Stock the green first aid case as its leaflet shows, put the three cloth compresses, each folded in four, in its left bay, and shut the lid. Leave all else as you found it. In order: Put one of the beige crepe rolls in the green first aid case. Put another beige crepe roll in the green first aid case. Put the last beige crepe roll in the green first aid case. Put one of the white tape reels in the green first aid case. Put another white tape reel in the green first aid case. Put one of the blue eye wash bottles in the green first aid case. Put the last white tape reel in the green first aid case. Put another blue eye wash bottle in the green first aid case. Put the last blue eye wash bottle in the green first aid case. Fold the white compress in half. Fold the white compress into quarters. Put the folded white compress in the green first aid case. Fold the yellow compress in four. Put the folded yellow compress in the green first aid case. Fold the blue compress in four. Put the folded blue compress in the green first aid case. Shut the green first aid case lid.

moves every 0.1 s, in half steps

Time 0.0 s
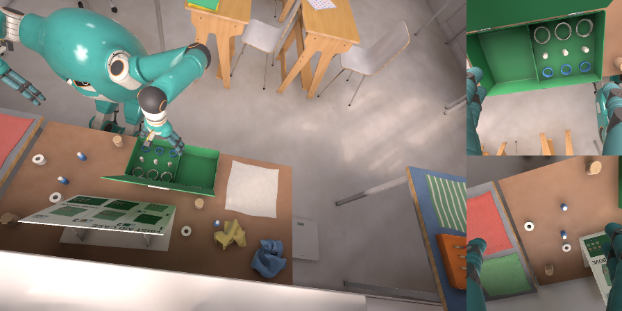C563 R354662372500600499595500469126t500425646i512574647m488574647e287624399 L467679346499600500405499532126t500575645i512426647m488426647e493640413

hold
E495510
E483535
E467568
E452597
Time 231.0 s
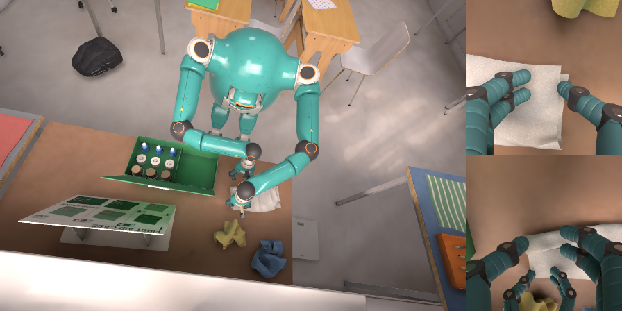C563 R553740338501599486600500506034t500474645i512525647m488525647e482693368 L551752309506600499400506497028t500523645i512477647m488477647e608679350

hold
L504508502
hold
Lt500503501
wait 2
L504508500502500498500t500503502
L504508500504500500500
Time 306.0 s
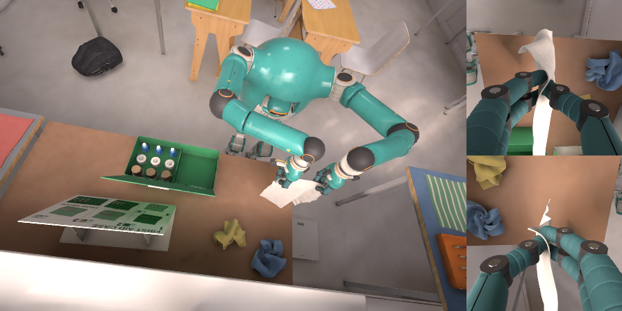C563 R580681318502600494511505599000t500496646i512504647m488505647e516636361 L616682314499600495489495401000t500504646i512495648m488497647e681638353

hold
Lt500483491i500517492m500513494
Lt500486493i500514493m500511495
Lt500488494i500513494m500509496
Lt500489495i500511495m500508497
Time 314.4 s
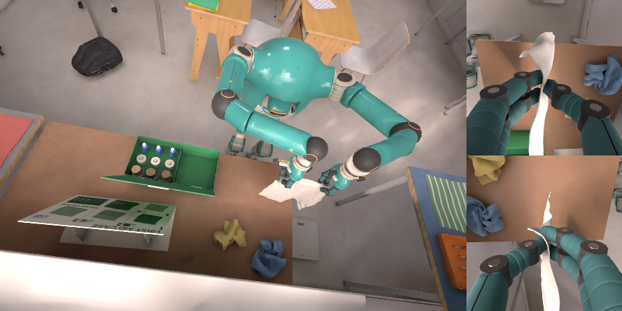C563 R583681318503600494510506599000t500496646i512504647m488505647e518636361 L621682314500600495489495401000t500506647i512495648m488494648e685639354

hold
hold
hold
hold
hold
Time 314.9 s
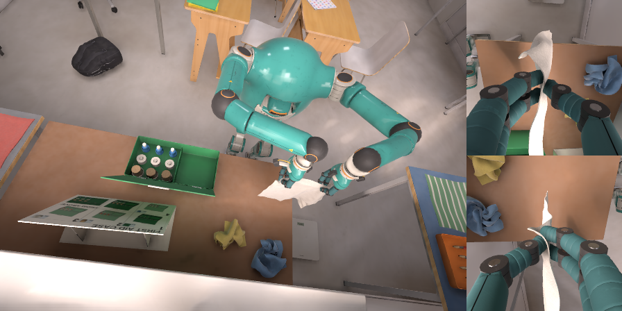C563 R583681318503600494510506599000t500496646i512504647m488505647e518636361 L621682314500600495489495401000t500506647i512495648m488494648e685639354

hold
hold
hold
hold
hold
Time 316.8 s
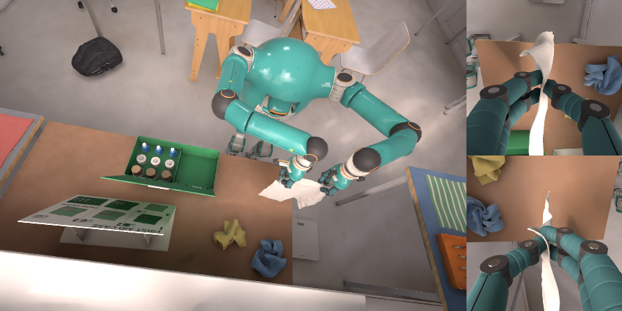C563 R583681318503600494510506599000t500496646i512504647m488505647e518636361 L621682314500600495489495401000t500506647i512495648m488494648e685639354

hold
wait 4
L502502498
L504502498
L506500499
L508498501
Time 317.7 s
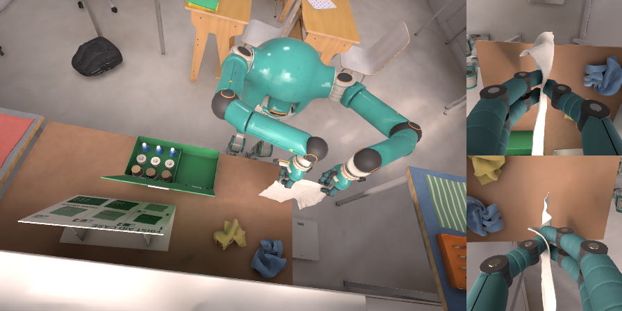C563 R583681318503600494510506599000t500496646i512504647m488505647e518636361 L622682314499600495488495401000t500506647i512495648m488494648e685639354

L512500499
L512500499
L512500499
L514500498
L516502498
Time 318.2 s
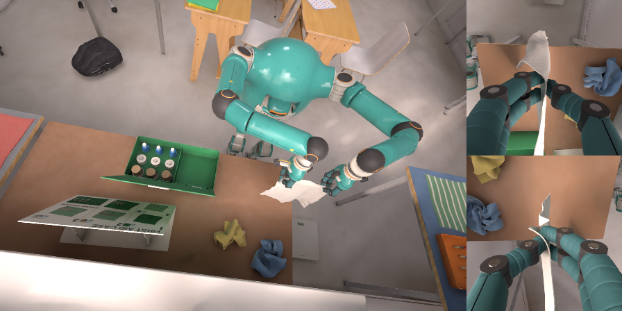C563 R583681319503600494510506599000t500496646i512504647m488505647e518636361 L624682314499600494488494401000t500506647i512495648m488493648e687639355

L518502498
R500500500500500500500 L500500500500500500500
hold
L500502498500498498500
hold
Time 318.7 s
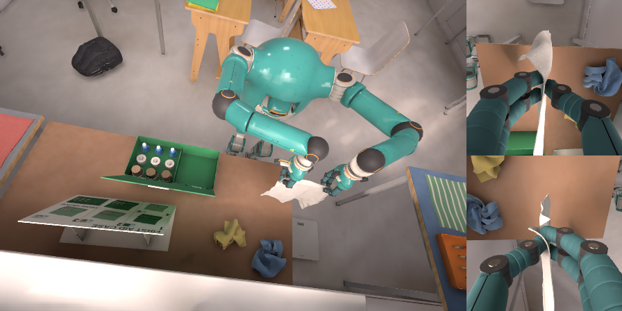C563 R584681319504600494510506599000t500496646i512504647m488505647e519636361 L624682314499600494488494401000t500506647i512495648m488493649e687639355

hold
hold
hold
hold
hold
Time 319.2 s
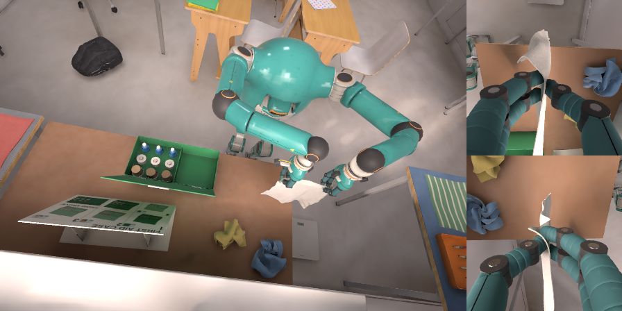C563 R584681319504600494510506599000t500496646i512504647m488505647e519636361 L624682314499600494489494401000t500506647i512495648m488493649e687639355

hold
hold
hold
hold
hold
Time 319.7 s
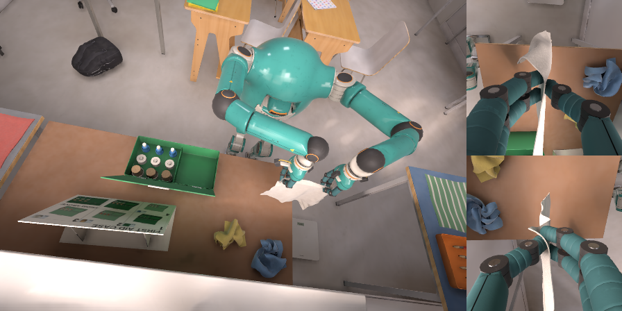C563 R584681319503600494510506599000t500496646i512504647m488505647e519636361 L624682314499600494489494401000t500506647i512495648m488493649e687639355

hold
hold
hold
hold
hold
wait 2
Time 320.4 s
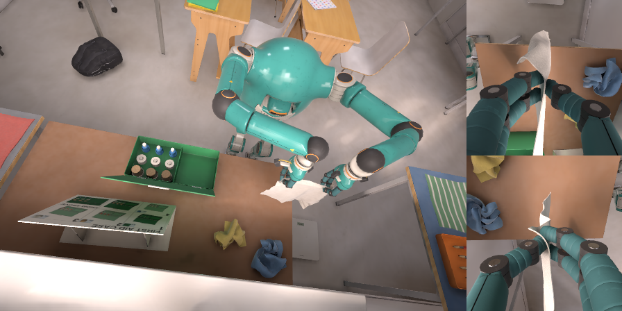C563 R584681319503600494510506599000t500496646i512504647m488505647e519636361 L624682314499600494489494401000t500506647i512495648m488493649e687639355

hold
hold
hold
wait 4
L506500499
L508500499
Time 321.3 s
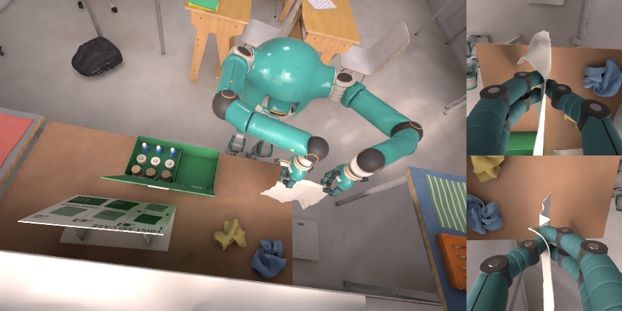C563 R584681319504600494510506599000t500496646i512504647m488505647e519636361 L625682314499600494489494401000t500506647i512495648m488493649e687639355

L510502499
L514502498
L516502498502498498500
L518502498
L520502496
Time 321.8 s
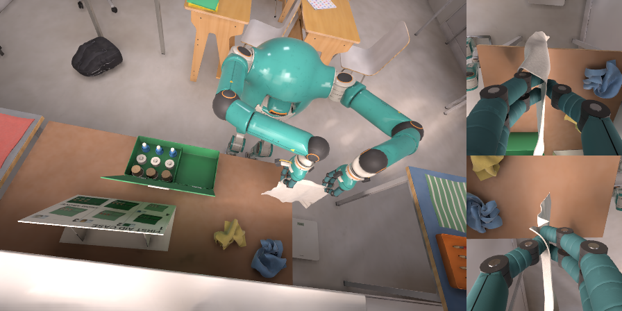C563 R585681319504600494509506599000t500496646i512504647m488505647e519636361 L626682313499600495489495401000t500506647i512495648m488493649e688639356

L522502495
L524502497
L524502497
L518502498
L518502498
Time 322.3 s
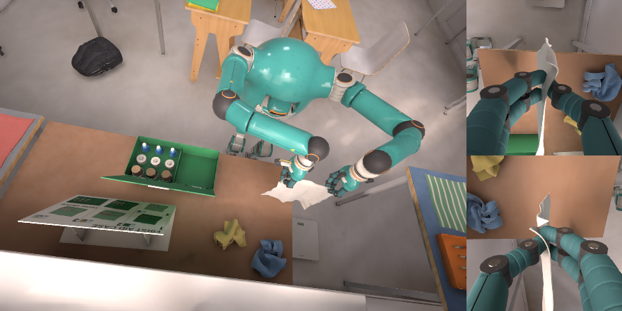C563 R585681319504600494509506599000t500496646i512504647m488505647e519636361 L630682313499600495489495401000t500506647i512495648m488493648e690639357

L520502498
L522502497
L522502497
L522502495
L520502496
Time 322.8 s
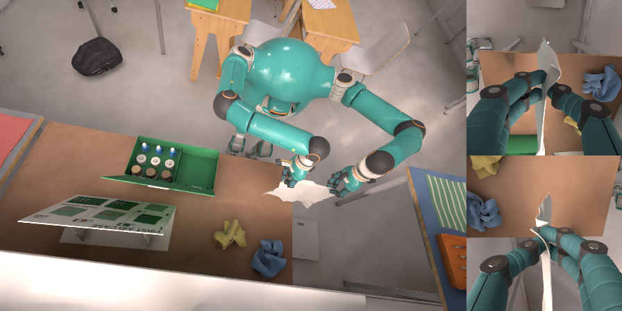C563 R585681319505600494509506599000t500496646i512504647m488505647e519636361 L631682313498600495488495401000t500506647i512495648m488493649e692639358

hold
hold
hold
hold
hold
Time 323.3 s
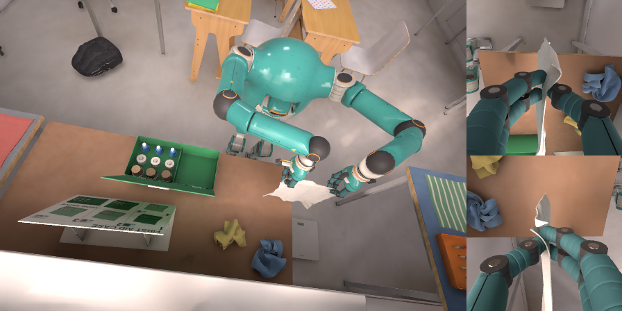C563 R586681319505600494509506599000t500496646i512504647m488505647e519636361 L631681313498600495488495401000t500506647i512495648m488493649e692639358

hold
hold
hold
hold
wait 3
L514502498t500493497i500507497m500507497
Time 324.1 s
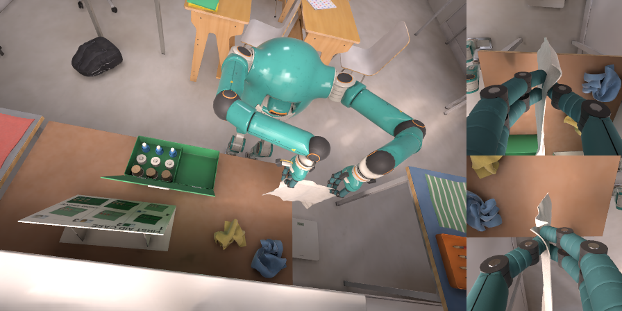C563 R586681319505600494509506599000t500496646i512504647m488505647e519636361 L632682313498600495488495401000t500506647i512495648m488493649e692639358

L512502499t500488495i500511496m500510496
L506502499t500483492i500514494m500514494
L502502498t500480490i500516492m500517492
L494502499i500516492
L494502501
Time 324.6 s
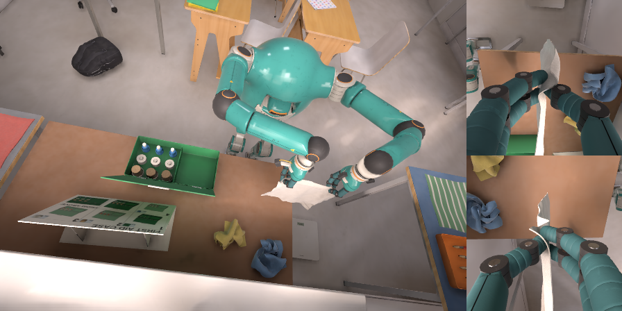C563 R584681319504600494510506599000t500496646i512504647m488505647e519636361 L630682313499600495489495401000t500505647i512496648m488495648e691639357

L496502500
L498500500
L500500500
hold
hold
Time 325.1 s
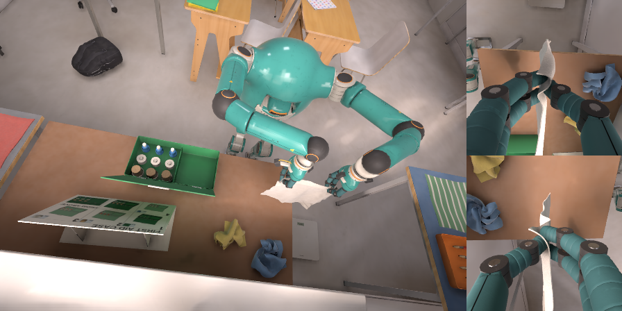C563 R584681319503600494510506599000t500496646i512504647m488505647e519636361 L629682313500600495489495401000t500505647i512496648m488495648e690639357

hold
hold
hold
hold
hold
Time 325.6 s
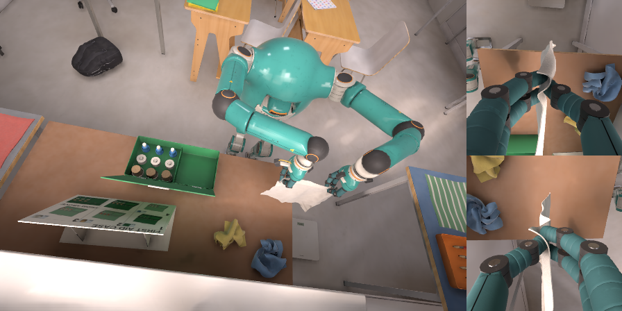C563 R584681319503600494510506599000t500496646i512504647m488505647e519636361 L629682313500600495489495401000t500505647i512496648m488495648e690639357

hold
hold
hold
hold
hold
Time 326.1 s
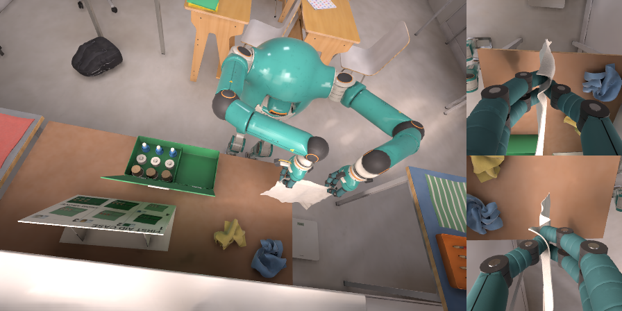C563 R584681319503600494510506599000t500496646i512504647m488505647e519636361 L629682313500600495489495401000t500505647i512496648m488495648e690639357

hold
hold
R496504497498500502500 L500504496498500500500
R493512491496500502500 L497512490496500500500
R488522481492502503500 L490522481492500501500
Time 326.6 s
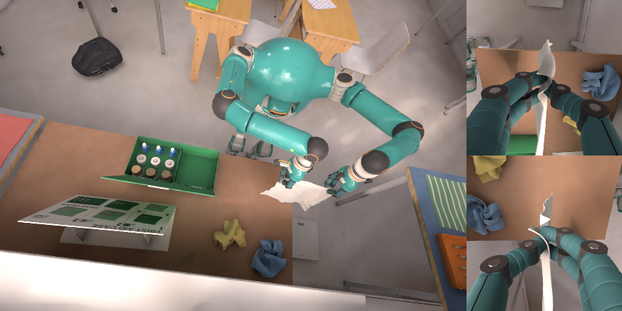C563 R583682318503600493510507599000t500496646i512504647m488505647e519637361 L628683312499600493489493401000t500505647i512496648m488495648e690640356

R483530474491502505500 L485530476488500501500
R483538472489502505500 L485536474488500501500
R483542476489502505500 L485540478488500501500
R487542495489502505500 L491542495488500501500
R496542515490502503500 L498544516490500501500
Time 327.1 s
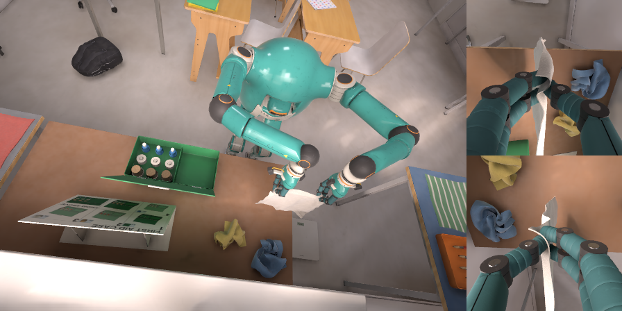C563 R580692312498598483511517598000t500496646i512504647m488505647e516641360 L624692307498599483489483402000t500505647i512496648m488495648e689644355

R502542530494500503500 L502542532
R502542536496500500500e484508502 L505542538496500500500
R503542538 L507542539e524508513
R503540540 L507542539e520506512
R505540540 L505540540
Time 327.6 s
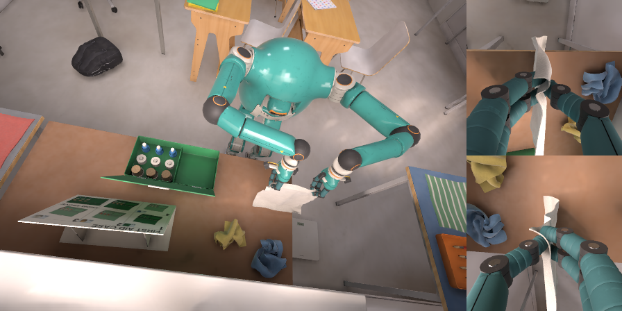C563 R581703322498598479511521597000t500497646i512504647m488505647e511644361 L625704316497598479489479403000t500505647i512496648m488495648e695647358

R505542540500500502500 L507542541
R505540540 L507540539
R505540540 L505540540
R505540538502500500500 L505540540502500500500
R505542538504500500500 L507540537504500500500
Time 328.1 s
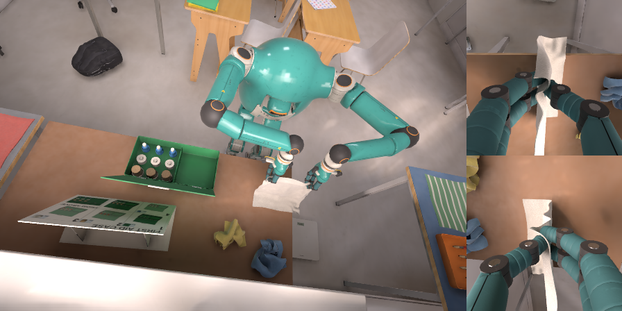C563 R582714332497598480511521597000t500497646i512504647m488505647e510649360 L626715327498598480489480403000t500505647i512496648m488495648e699651360

R505542538506500499500 L507542537506500499500
R505542538506500499500 L504542536506500499500
R504542536508500499500 L504542536506500499500
R504540530508500499500 L504542530508500499500
R499538508510500499500 L501538508512500499500e491512493
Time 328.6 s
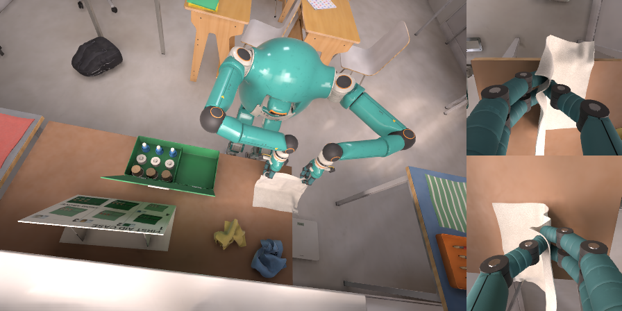C563 R583726342498599486511514598000t500497646i512504647m488505647e510656359 L628727337498599485489485402000t500505647i512496648m488495648e701657361

R496536484514500498500 L498534484514500498500
R494530464516500498500 L496530464514500498500
R493526455514500498500 L496528452514500498500
R492522449510500499500 L496524448510500499500
R492522449508500499500 L496522448508500497500
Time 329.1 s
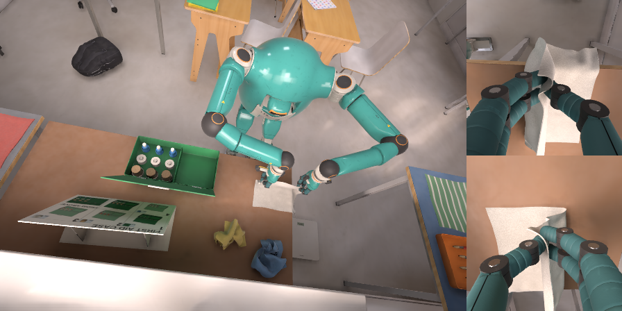C563 R582734333499600498511502599000t500496646i512504647m488505647e512663359 L627735328499600498489498401000t500505647i512496648m488495648e695661357

R492522453 L496522452
R493522457e514508496 L497522458
R494516468500500500500 L498516470500500500500
R498508480 L500510482
hold
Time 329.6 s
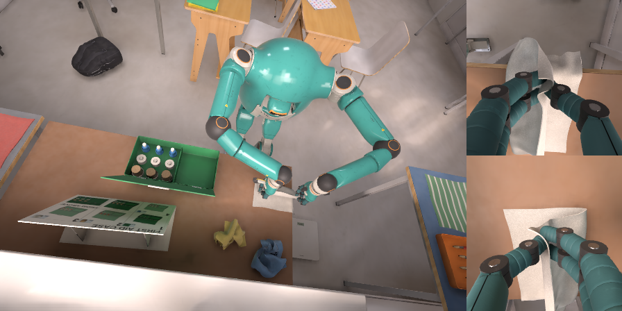C563 R581739323500600501511499599000t500496646i512504647m488505647e516666358 L625739318500600501489501401000t500505647i512496648m488495648e689665353

L502500498
R498500500
hold
hold
hold
R498502496 L500502496
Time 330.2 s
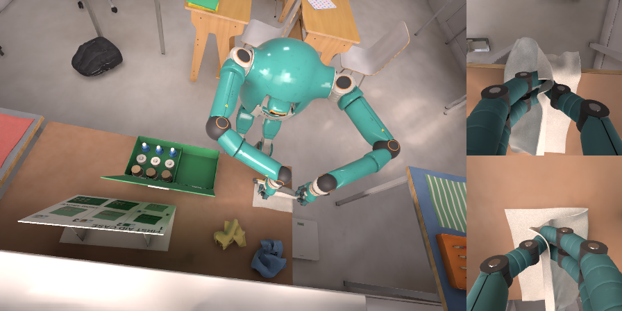C563 R581739323500600500511500599000t500496646i512504647m488505647e516666358 L625739318500600500489500401000t500505647i512496648m488495648e689665353

R497506492502500500500 L499506494502500500500
R495512489504500500500 L499512490504500500500
R492516487506500499500 L496516486506500499500
R492520483508500499500 L494518483508500499500
R492520481508500499500 L496520480508498497500
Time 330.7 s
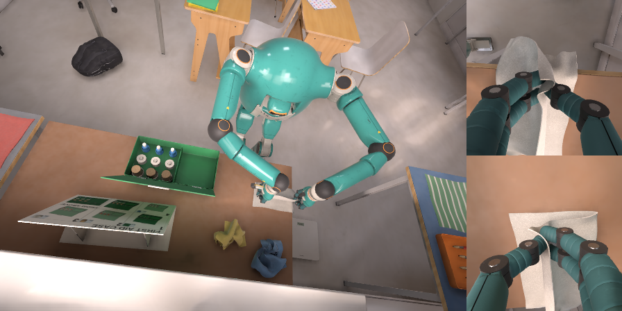C563 R579743319501600505511495599000t500496646i512504647m488505647e518669358 L624743314500600506489506401000t500505647i512496648m488495648e685667352

R494522483508500499500 L496524482508500497500
R494524485508500499500 L496524484508500499500
R494524487508502499500 L496524486508500499500
R494522487508502499500 L497522488508500499500
R497516490506500499500 L499516490
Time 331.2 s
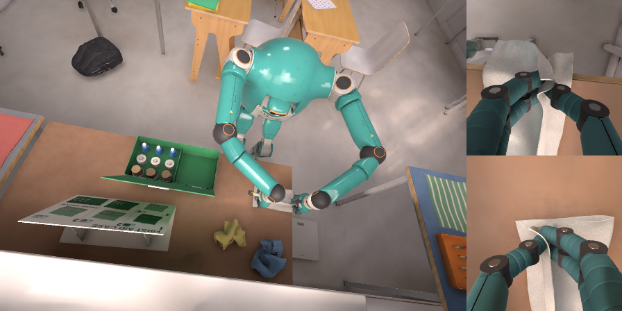C563 R578749316502599513511487598000t500496646i512504647m488505647e523674358 L623749311501599513489513402000t500505647i512496648m488495648e678672349

R498510496 L499508492502500500500
R498504498 L500504498
R498502498
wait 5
Rt500514492i500489494m500491495 Lt500486492i500511494m500510494
Rt500499497i500502498m500503498 Lt500500496i500498497m500498497
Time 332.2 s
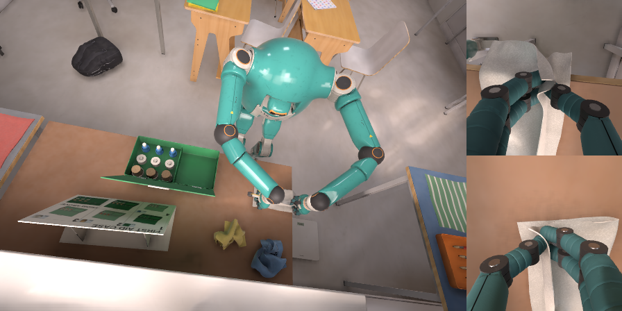C563 R578750315502599513511486598000t500496646i512504647m488505647e524675358 L623750310501599514489514402000t500506647i512495648m488494647e677673349

Rt500485499i500514499m500513499 Lt500513499i500486499m500487499
Rt500481500i500517500m500516500 Lt500517499i500484499m500485499
Rt500481501i500518501m500515501 Lt500516500i500485500m500486500
Rt500491501i500509501m500507501 Lt500508500i500492500m500493500
Rt500498500i500503500 Lt500502500i500497500
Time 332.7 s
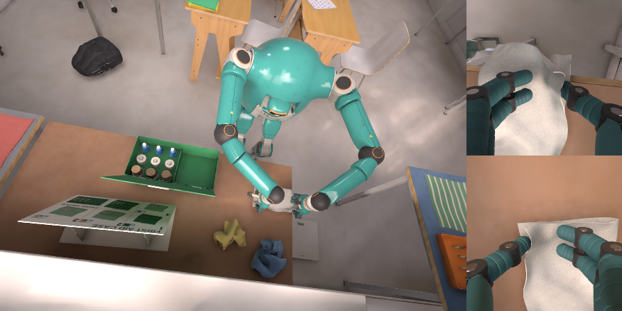C563 R578750315502599513511486598028t500476646i512522647m488521647e524675358 L623750310501599514489514402027t500523645i512479646m488479646e677673349

hold
Ri500499500
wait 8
R498500500
L498500498
hold
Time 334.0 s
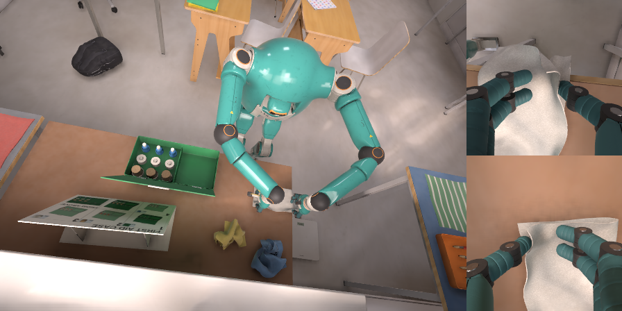C563 R578750315502599513511487598027t500477645i512521647m488521647e524675358 L623750310501599514489514402026t500522645i512479646m488479646e677673349

L500500500
hold
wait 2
R500500498 L501498494
R499498494 L504496485
R499494488 L509492475500504502500
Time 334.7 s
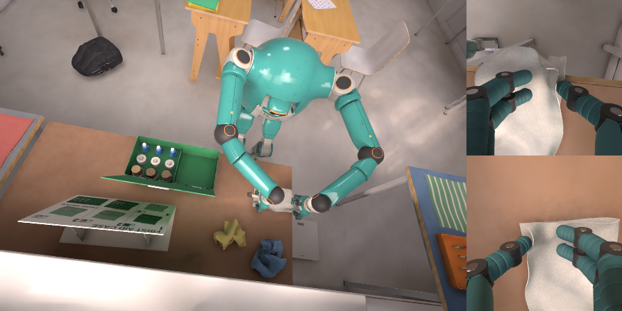C563 R578750314502599513511486598027t500477645i512521647m488521647e524675358 L623750308501599514488514402026t500522645i512479646m488479646e676673348

R496490486 L515488470501508506500
R495486489 L517482474501516512500
R495480491 L518480480500522516500
R493478491 L518478484500526518500
R493478493 L519480488498526520500
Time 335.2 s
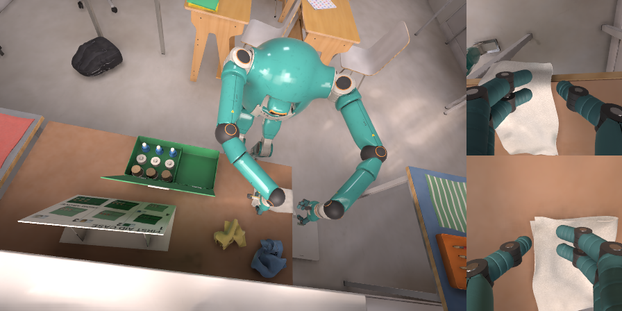C563 R576745311502599513511487598027t500477645i512521647m488521647e525673357 L628744302490598515469511406026t500522645i512479646m488479646e679672349

R492478499500500498500 L517486494496526521500
R490476503500500496500e478482501 L514492500492526521500t500505500i500495500m500495500
R489478505499500494500e470482504 L515496504490524521500t500513500i500487500m500486500
R489480507497500492500 L515498506489524524500t500515500i500485500m500485500
R489482509497502490500 L513502509489524524500
